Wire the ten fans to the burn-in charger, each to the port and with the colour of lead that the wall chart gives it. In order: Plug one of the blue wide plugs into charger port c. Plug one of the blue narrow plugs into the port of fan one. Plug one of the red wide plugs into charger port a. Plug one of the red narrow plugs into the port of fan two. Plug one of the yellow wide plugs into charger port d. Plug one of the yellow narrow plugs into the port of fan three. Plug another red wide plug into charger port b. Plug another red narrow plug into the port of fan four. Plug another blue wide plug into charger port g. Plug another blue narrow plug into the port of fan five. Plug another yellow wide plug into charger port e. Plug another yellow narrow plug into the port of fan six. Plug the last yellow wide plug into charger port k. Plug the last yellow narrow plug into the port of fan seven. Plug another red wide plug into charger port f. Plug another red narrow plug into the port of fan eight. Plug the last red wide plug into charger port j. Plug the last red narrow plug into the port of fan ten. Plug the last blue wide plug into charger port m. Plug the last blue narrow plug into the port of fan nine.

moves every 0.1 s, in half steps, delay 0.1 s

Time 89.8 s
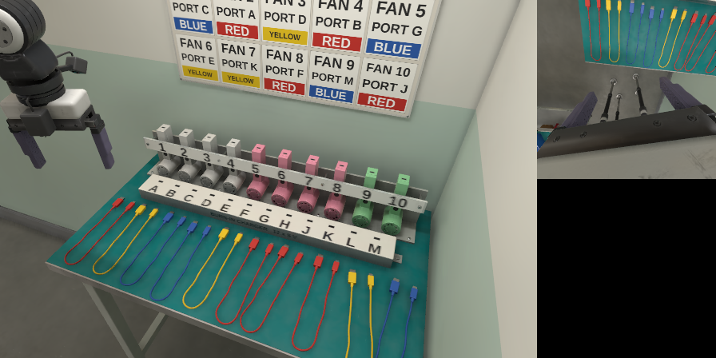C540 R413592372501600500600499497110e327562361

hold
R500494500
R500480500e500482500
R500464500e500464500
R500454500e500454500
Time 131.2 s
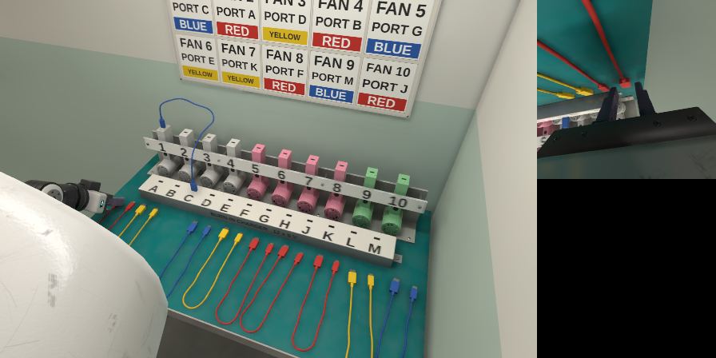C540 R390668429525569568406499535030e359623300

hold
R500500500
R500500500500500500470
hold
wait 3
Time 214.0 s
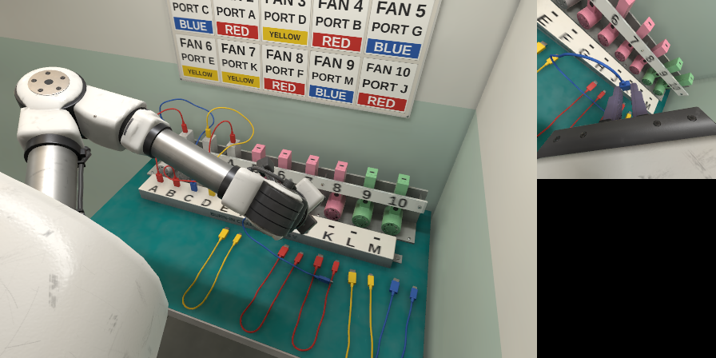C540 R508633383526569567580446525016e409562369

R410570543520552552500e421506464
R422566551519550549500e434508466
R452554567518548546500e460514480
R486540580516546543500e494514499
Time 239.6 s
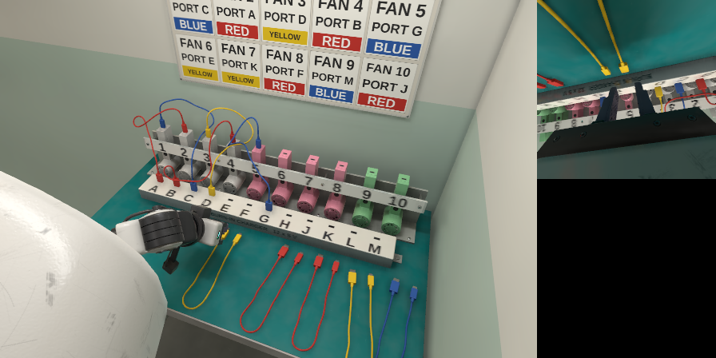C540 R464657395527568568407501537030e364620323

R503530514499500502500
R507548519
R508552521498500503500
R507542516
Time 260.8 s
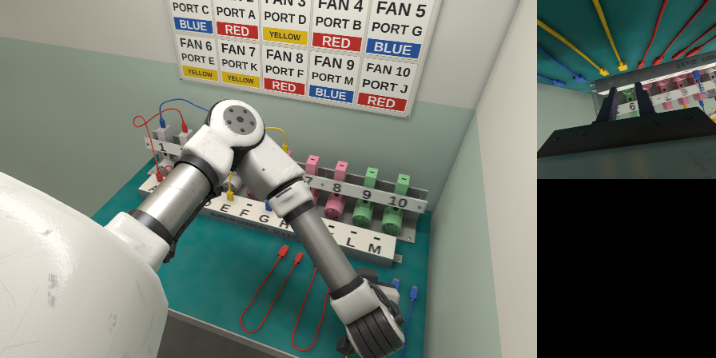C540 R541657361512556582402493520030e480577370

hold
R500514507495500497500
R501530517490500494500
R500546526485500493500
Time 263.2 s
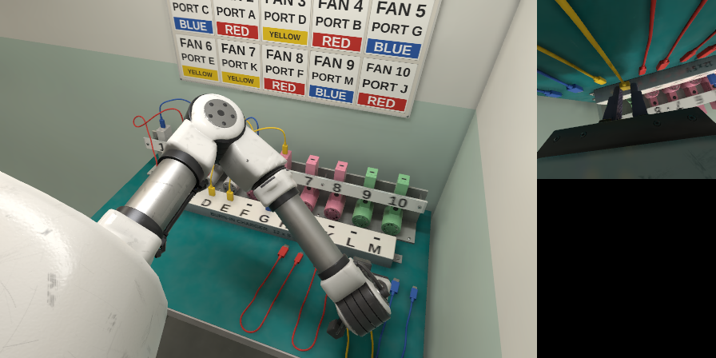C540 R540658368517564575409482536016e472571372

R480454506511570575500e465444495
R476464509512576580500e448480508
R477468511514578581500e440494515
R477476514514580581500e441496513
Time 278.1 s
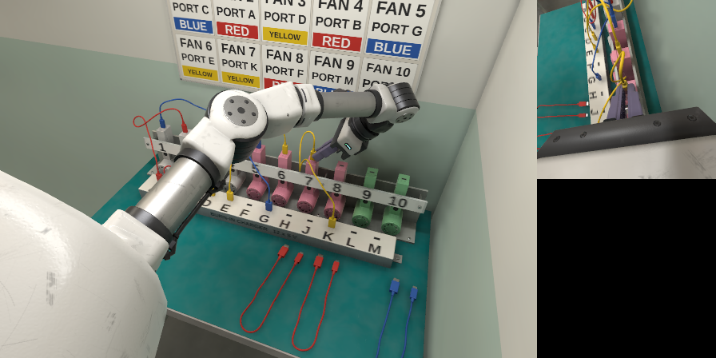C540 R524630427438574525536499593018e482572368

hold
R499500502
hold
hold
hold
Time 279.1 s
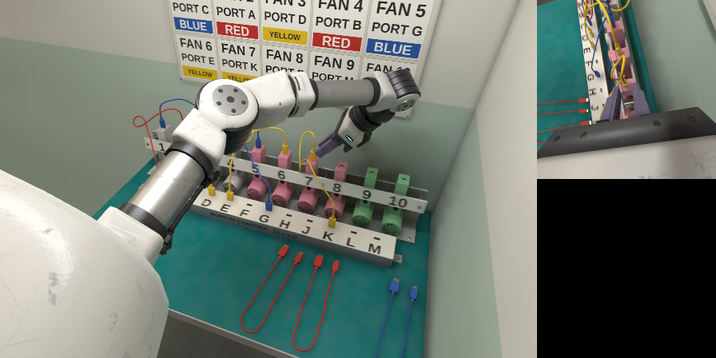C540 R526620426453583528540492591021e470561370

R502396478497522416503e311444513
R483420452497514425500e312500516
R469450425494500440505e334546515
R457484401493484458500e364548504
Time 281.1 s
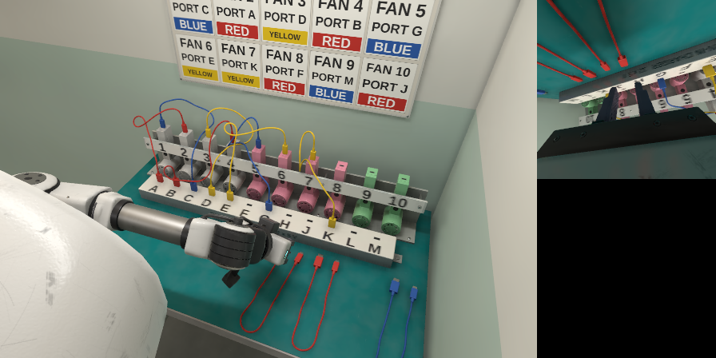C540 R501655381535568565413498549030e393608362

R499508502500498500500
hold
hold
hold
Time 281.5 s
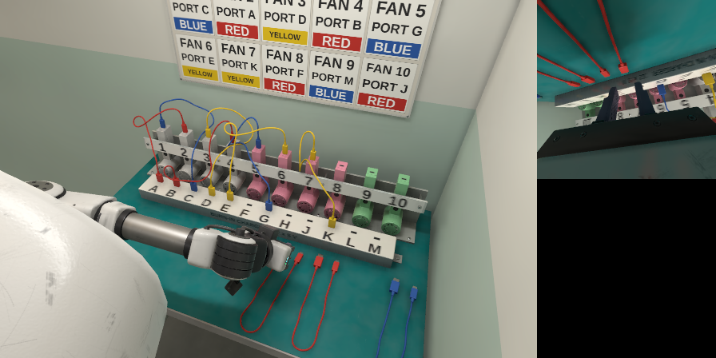C540 R501657381534567566412498548030e393609362

R503512507497500501500e502496504
R506528513
R507544519497500501500
R509550520496500500500
R508542514
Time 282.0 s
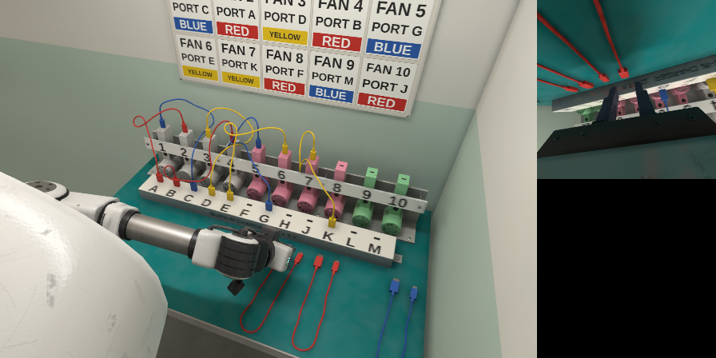C540 R502663384533569564412498548030e394612362

R506524509
hold
hold
R500500500
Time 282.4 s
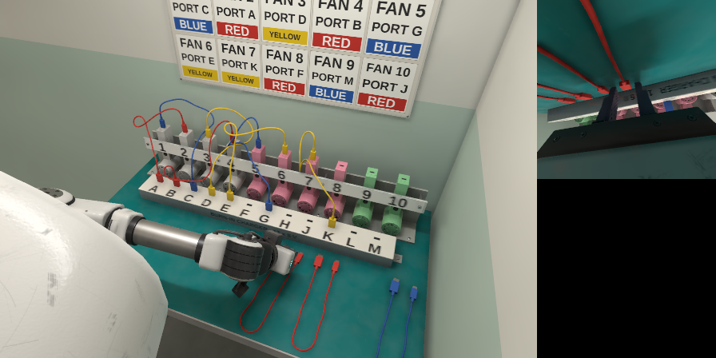C540 R503668386534569564412499548030e395614362

R499500502499500502470
hold
R500500500
hold
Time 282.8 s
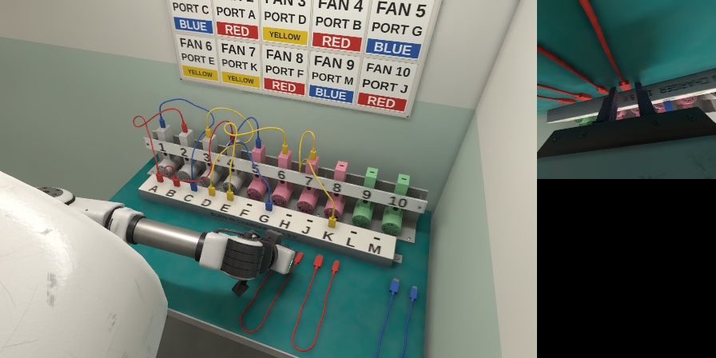C540 R503668386533570563412499548030e395613362

hold
hold
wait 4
R500484500502502504500
R497466501505508508500
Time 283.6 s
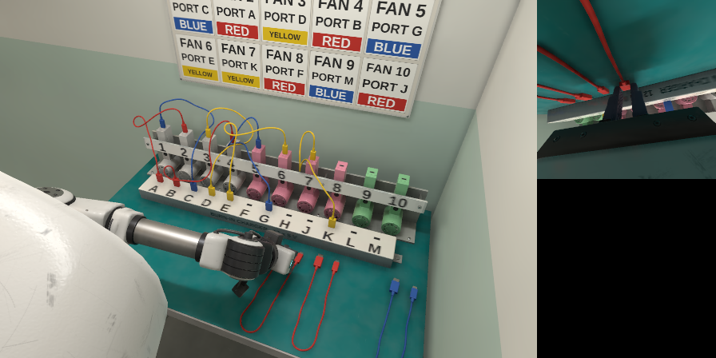C540 R503668386533570563412498548016e396613363

R492446502511522521500e500424519
R484434507519538535500e499382521
R475436510526554553500
R467448512531566564500
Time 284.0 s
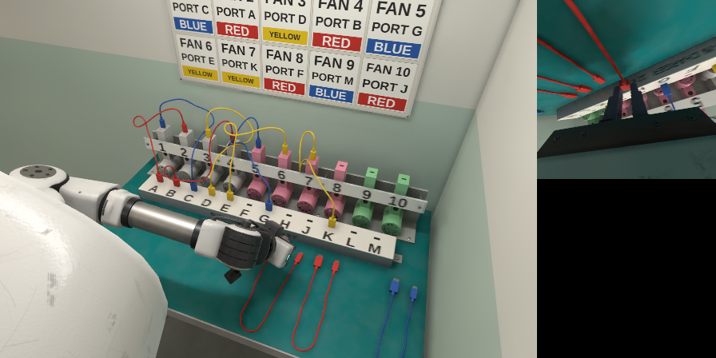C540 R502658386533570564421483559016e395599366

R463456515533572569500
R460460515534574570500e501356472
R462468516533574572500e482416468
R461480521533574572500e462476467
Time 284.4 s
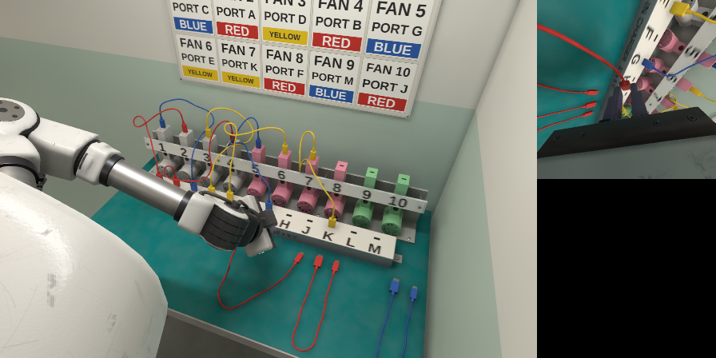C540 R494647390531569565483437576016e394565362

R462494524533574572500e461498472
R462504528533574572500e462508474
R462510528532574574500e465506476
R462512528532574574500e467510477
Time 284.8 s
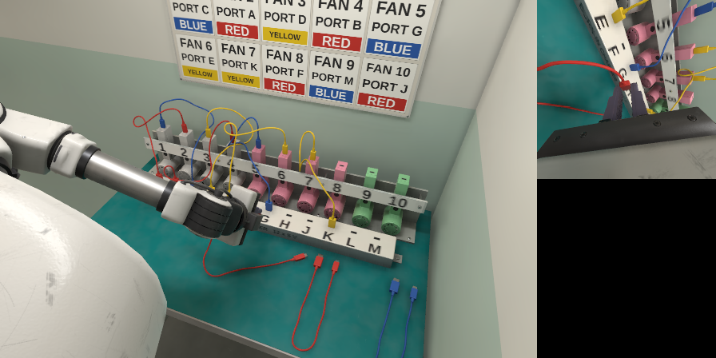C540 R486646394529570566552431550016e387566356

R463510529532574574500e473498479
R466510533532574574500e477506481
R479512546531572573500e491508495
R493516557527566568500e512504512
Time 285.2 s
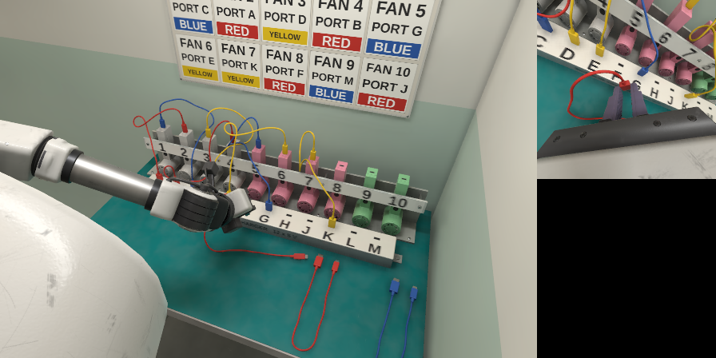C540 R479649401527569567594465498016e383567353

R510520565520552552500e527502526
R518520563514534534500e529516529
R517516545508518517500e517524522
R510514525503506507500e512516515
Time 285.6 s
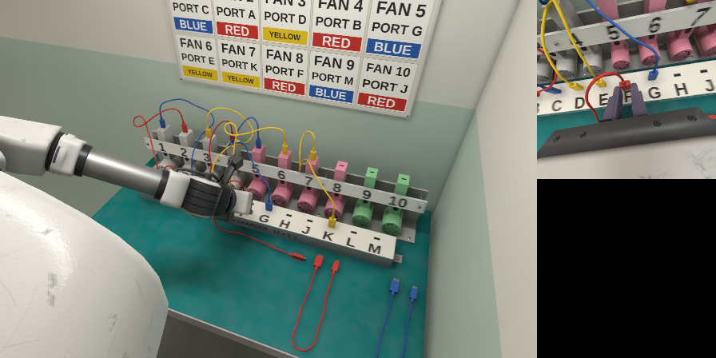C540 R481652413526569567594499465016e387569358

R503506511e506508506
R501502503
hold
hold
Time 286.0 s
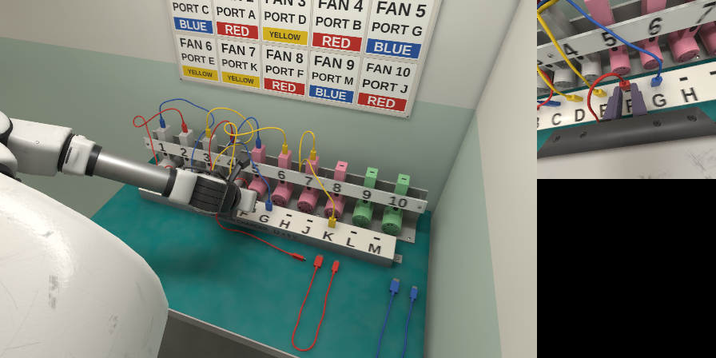C540 R481654416526569567593500464016e388570359

R500504500499500502500
R500508500
R502510501498502503500
R502508501
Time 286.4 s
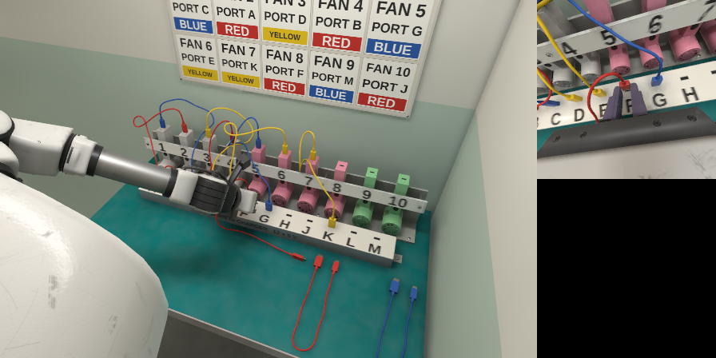C540 R481655416525570567593501463016e389570359

R501508503
R499510502
R497512501
R498512503
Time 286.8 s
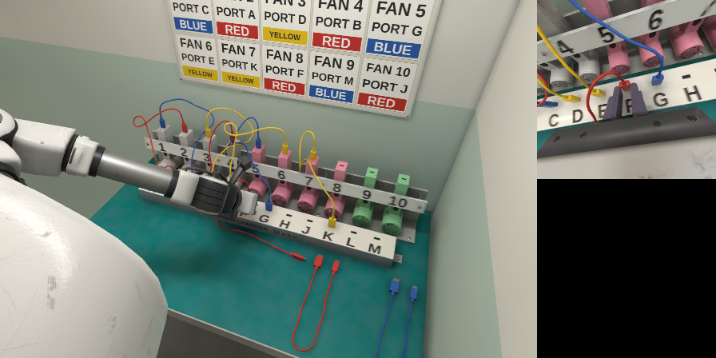C540 R481656416526570566593501463016e389571360

R501512503
R503512502
R503514502
R501514503
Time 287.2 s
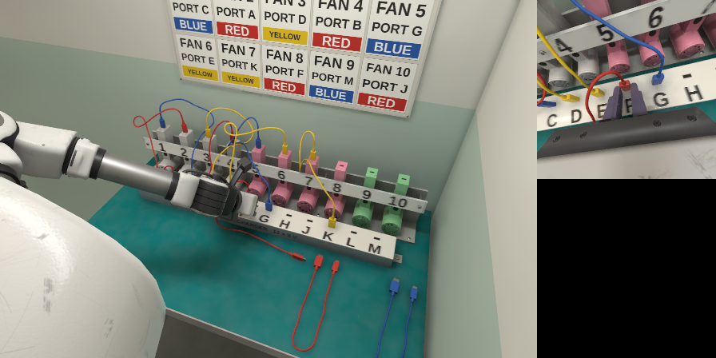C540 R482657416525570567593502463016e389572360

R501516503
R501520503
R500522504
R501520505
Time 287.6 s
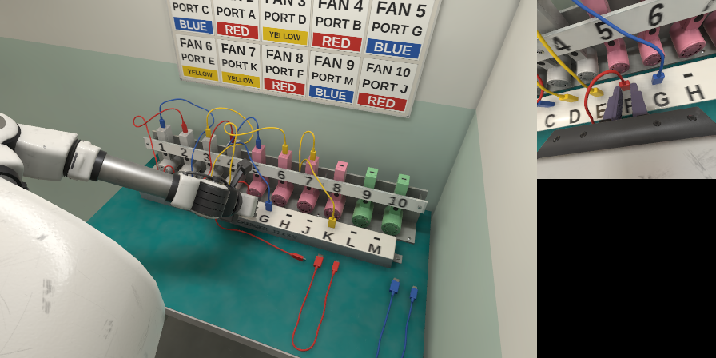C540 R482658416526569567593501463016e389574360

hold
hold
R499508502
R498500499
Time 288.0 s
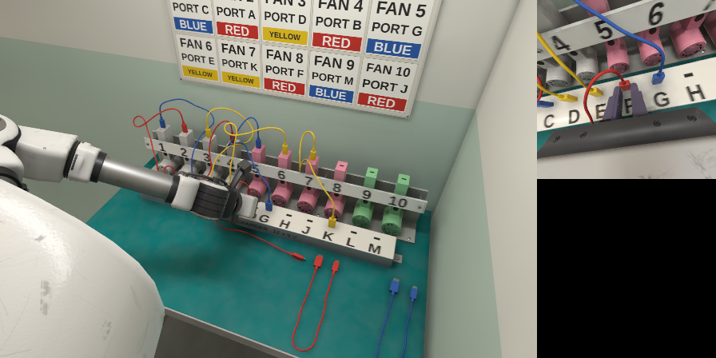C540 R482658416526569567593501463016e389574360

R499498497
hold
hold
R499498497499500502514
hold
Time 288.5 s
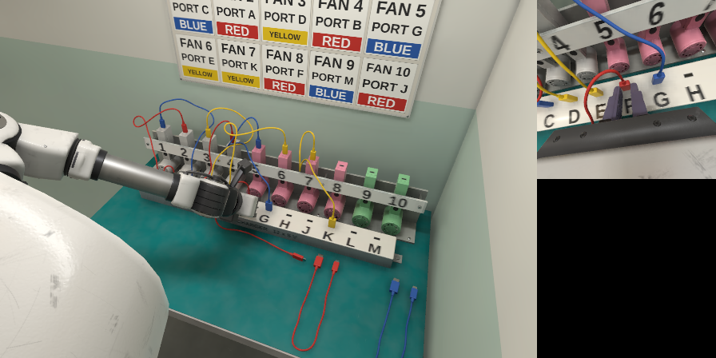C540 R482658416526570566593501463016e389573360

hold
hold
hold
hold
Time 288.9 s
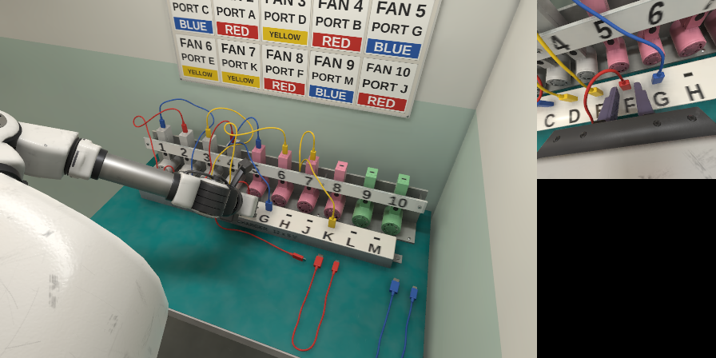C540 R481658416525571566593502463030e389572360

hold
hold
R495490492
R494478480498498499500
R490464459489492498500
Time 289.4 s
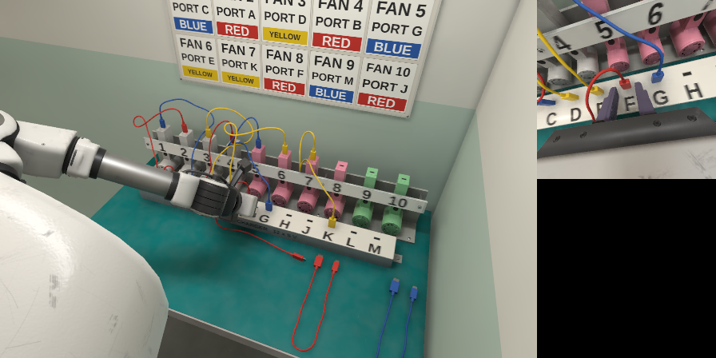C540 R481656414525571566593501463030e389570359

R493458442475482499494e496452484
R500462432456464499500e504480498
R510474426439450500491e512528519
R526488427426442490500e517552529
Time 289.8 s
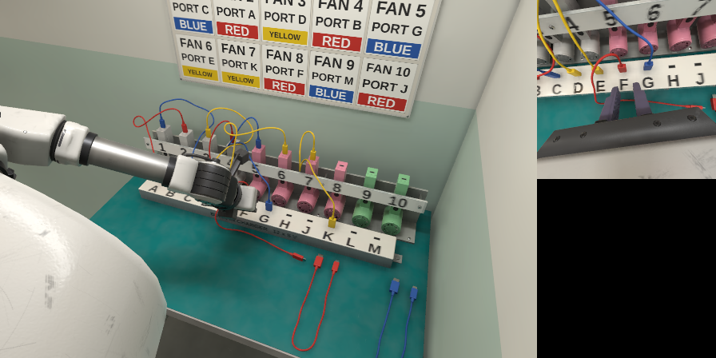C540 R480649401513586549599493486021e389567358

R539496432424438475500e511558523
R552504445425436459500e497574512
R561510458425436447500e481604500
R565512467421436442500
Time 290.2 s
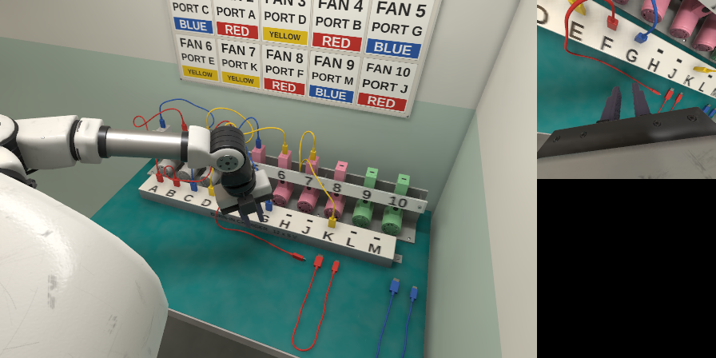C540 R490649390525597507589474537021e389582361

R567510471416438446500
R563514473419444453500
R557524479427452458500
R543530484448464466500
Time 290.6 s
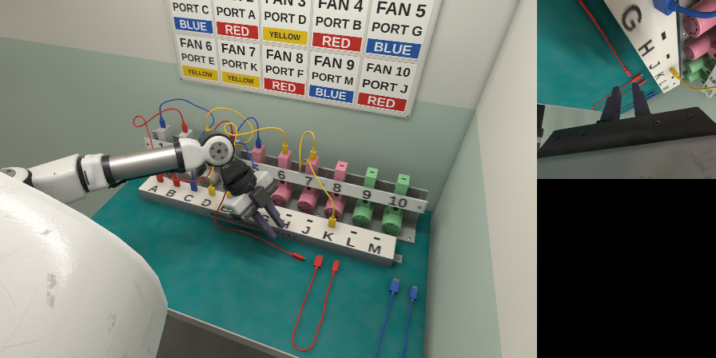C540 R502652384560576474557482580021e387606358

R529530492469478474500
R514520497488488485500
R505510499
hold
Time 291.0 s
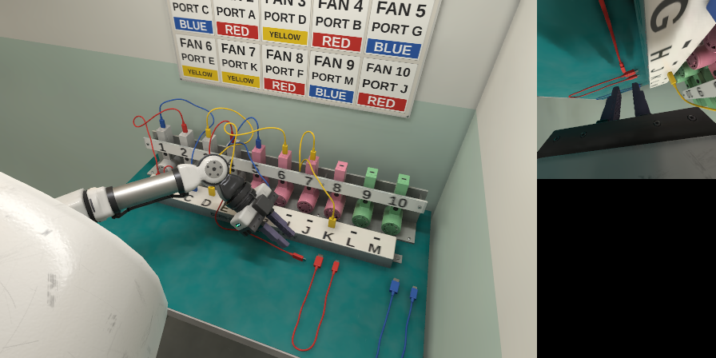C540 R506657383571564472546488588021e386617354

R500500500
hold
R503504499502500501500
R509516496509500505500
R517532492514498511500
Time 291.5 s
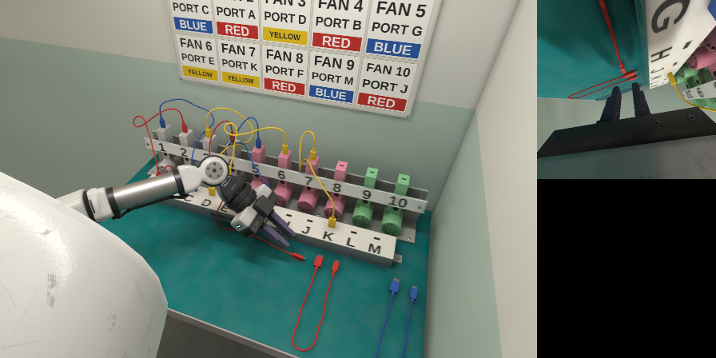C540 R507658383570566473546487588021e386617355

R524546491519498514500
R524548491518498513500
R518536494
R508520498
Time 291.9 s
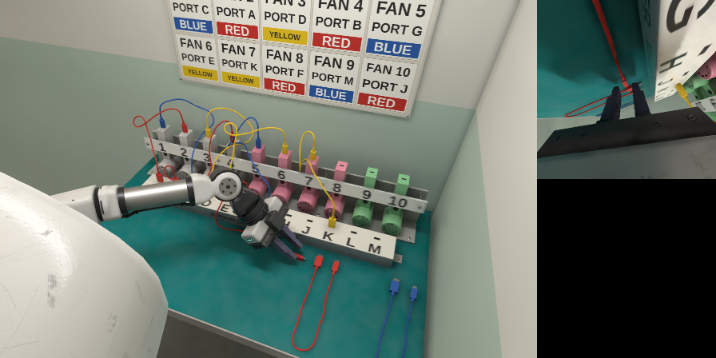C540 R511666381565574481546481586021e390614358

R502510501501500503500
R500502500
R500500500500500500500
hold
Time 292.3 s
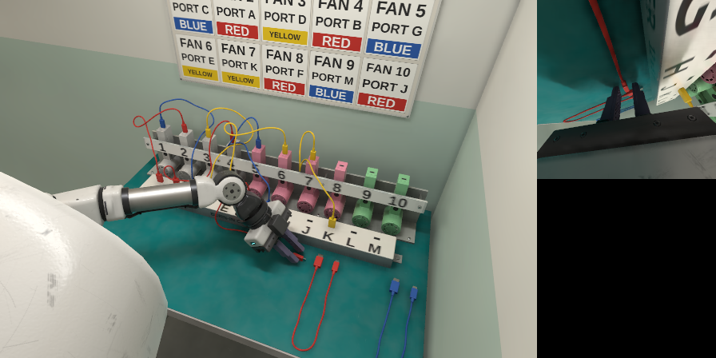C540 R512668381564574482547481586021e390614359

hold
R500498500500500500479
hold
hold
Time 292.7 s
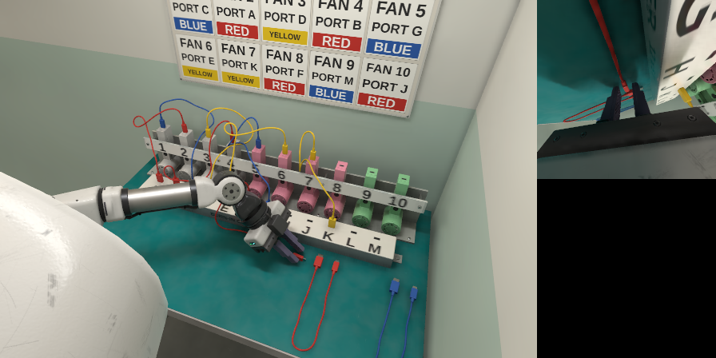C540 R512667381565574482546481587021e390614359

hold
hold
hold
hold
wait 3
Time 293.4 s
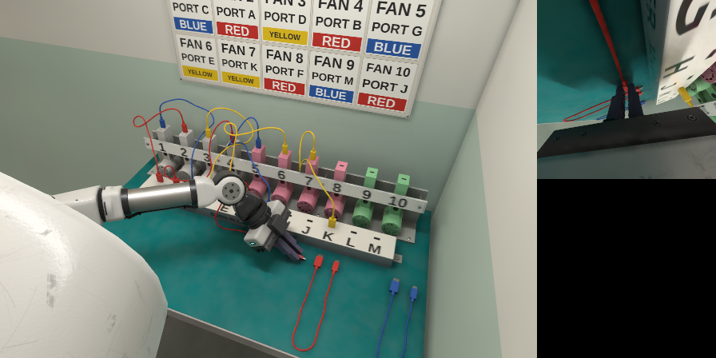C540 R512667381565574482546481587007e390614359

hold
hold
R500484500501500503500
R500462500503498507500
R503428499506496520500
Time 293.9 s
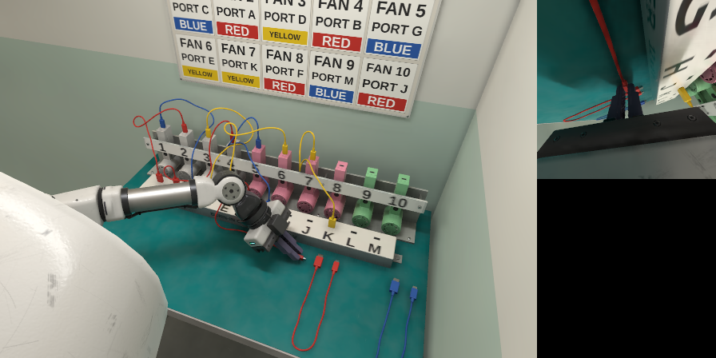C540 R512665381564575482546481587007e390611360

R505404499511492535500
R511390497518488555500
R516388496523486570500
R522388502526484579500
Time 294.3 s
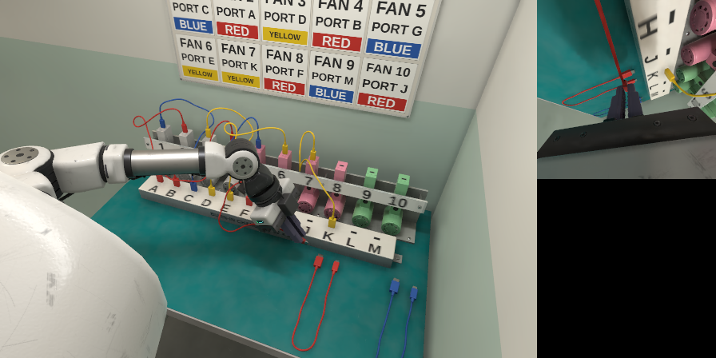C540 R513646381541591493545486588007e404579370

R526390511527484578500e679354522
R536402536525486574500e685412512
R547418561523488570500e692448500
R557434584519490568500
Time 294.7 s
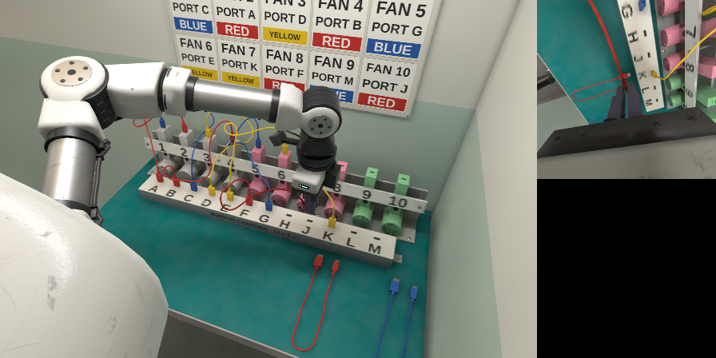C540 R519625385490599512541493591007e441557373

R560444593518492563500e695484469
R558462597515494552500e675512464
R555478594513496541500e653536460
R548502590508498529500
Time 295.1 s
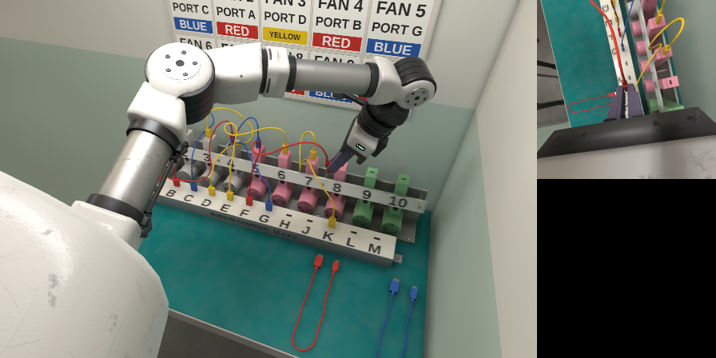C540 R531614403452585520537499593007e476558367

R543522583506500520500
R530542565503500514500
R518554544
R508552529502502504500
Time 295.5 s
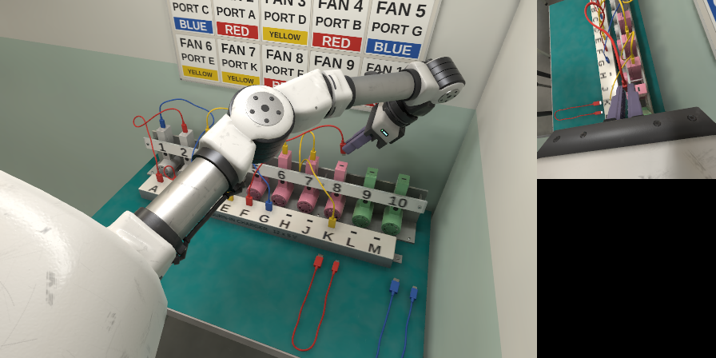C540 R540618417441578522535500594007e497572359

R503540518
R502522508
R500510504
hold
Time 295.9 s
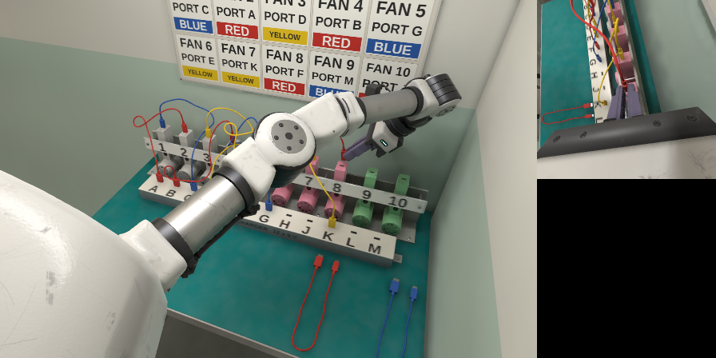C540 R540625420440577523536500593007e499576358

R499502502
hold
R500498500
R499488497
R497472493
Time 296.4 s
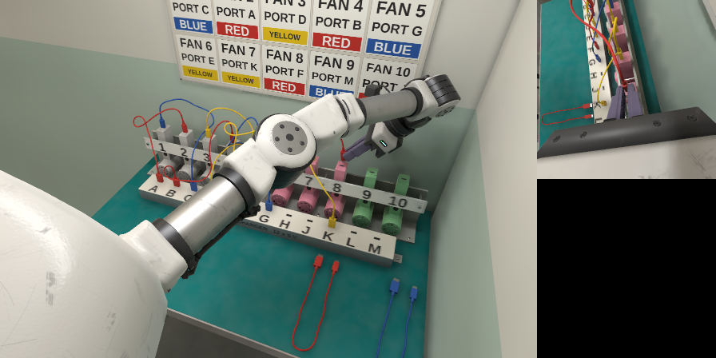C540 R540624420440577523536500593007e499576358

R495452485
R492442474499500497500
R487452457498500492500
R478470440496500488500
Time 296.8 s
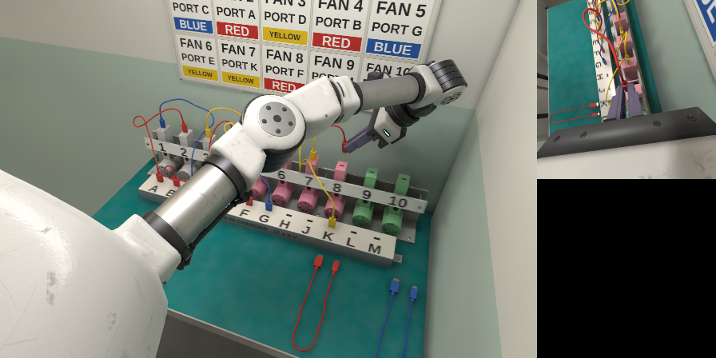C540 R539615415442578524537499593007e492566361

R469488427493500484500
R462502425491500480500
R450516436489500477500
R439526451486500473500
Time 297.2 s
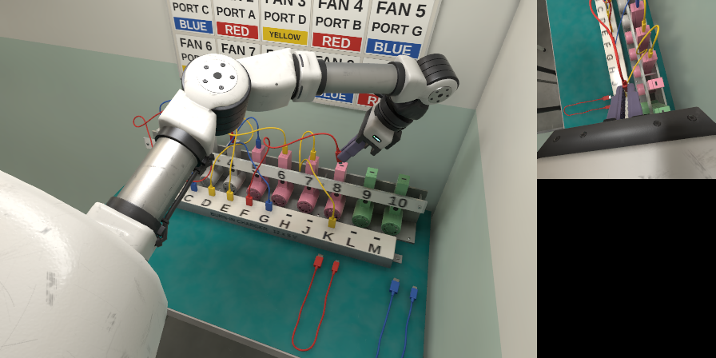C540 R532614401453586521538498593007e471556368

R430532464484500469500
R426534471485502467500
R424536475485502467500
R424536475485502467500e355538515
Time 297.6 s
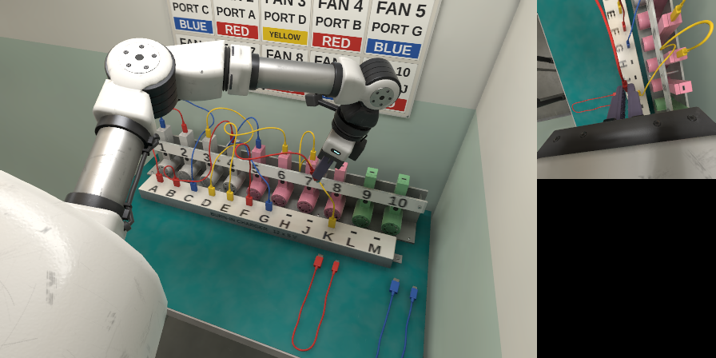C540 R517621395473595513539499592007e444554372

R425536477483502466500e355554507
R429540482484502465500e358558495
R435548488482502463500
R442556495482502461500
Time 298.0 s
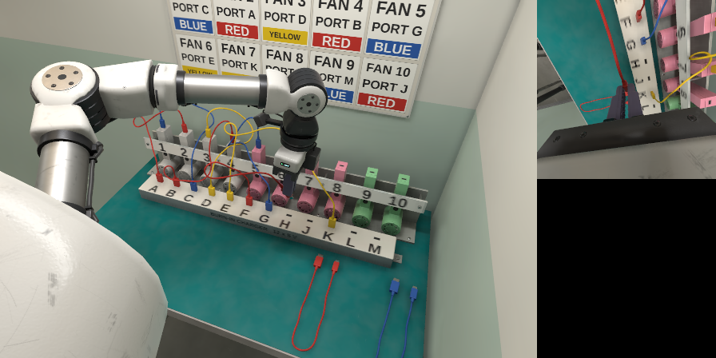C540 R503629391497600502540499592007e416565372

R447562503480502460500
R446562507481502458500
R446562507481502458500
R449562506481502458500
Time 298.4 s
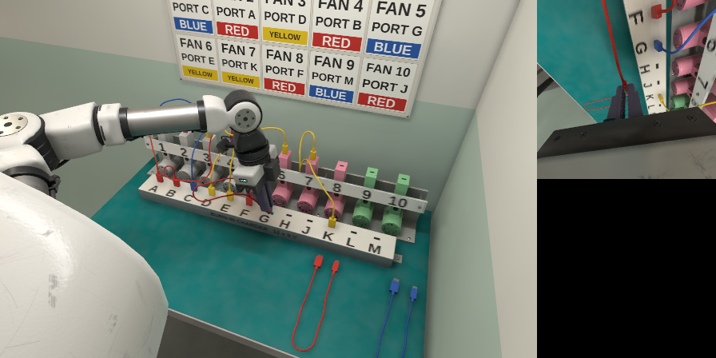C540 R491642392526596489542499591007e392585364

R449562506483502459500
R451562507484502462500
R459566505486502466500
R471570506488502474500
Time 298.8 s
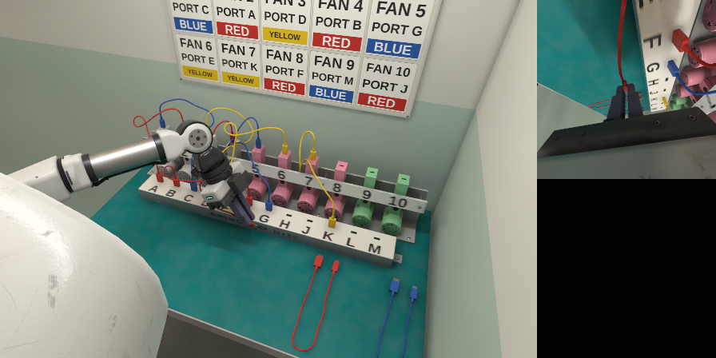C540 R482654393550584478543498590007e380606352

R486570503492502483500
R496560502496502491500
R500542500
R500522500
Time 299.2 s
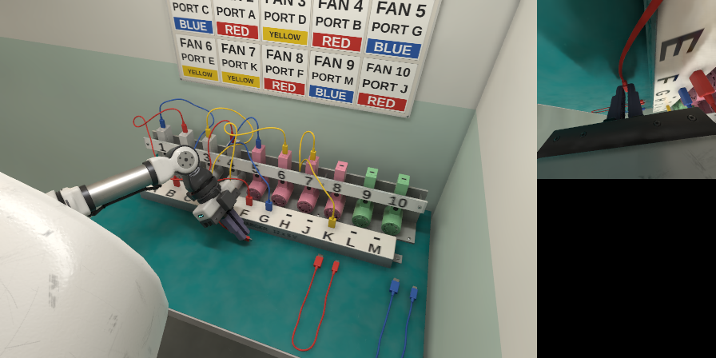C540 R480667394557578474544498590007e380616348

R498508499
R500502500500500500510
R500502500498500499508
hold
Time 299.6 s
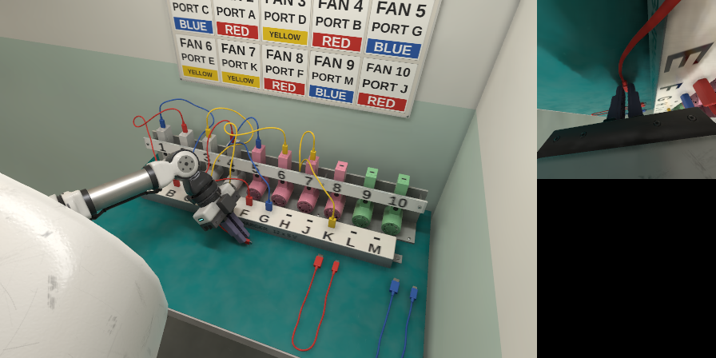C540 R480668394557578474543498590007e380617348

hold
hold
hold
hold
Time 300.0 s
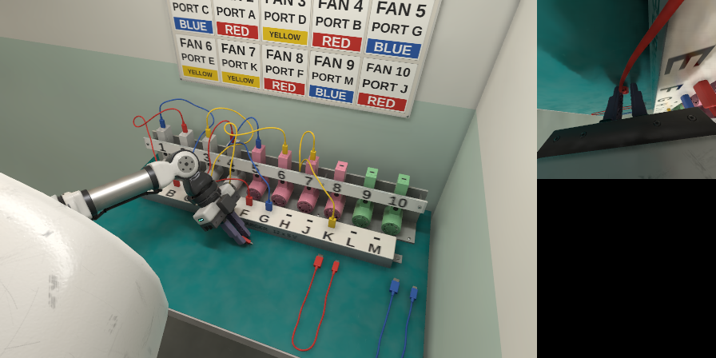C540 R480668394557578474544498590015e380617348

R497498501497500493500
R497496501493500484500
R497496501491500480500
R499498502491500480500
